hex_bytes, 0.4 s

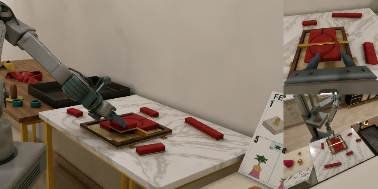R -76 446 1244, 58 67 47, 63 0 -77, 71. Base. Camera 515, 1 27 96, 100 -4 0

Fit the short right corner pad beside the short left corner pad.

78F7D68A180080080063F800800800
